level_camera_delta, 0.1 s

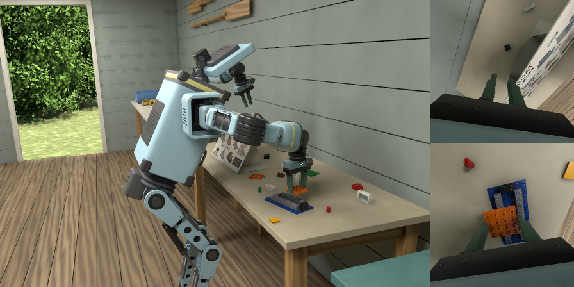R 310 542 1446, 0 100 2, -84 1 -54, 63. L 181 289 2173, 30 95 10, -80 30 -52, 24. Base. Camera 615, -1 23 97, 100 4 0

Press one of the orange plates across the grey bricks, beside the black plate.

R492518473499501501490 L500500500 B500500500
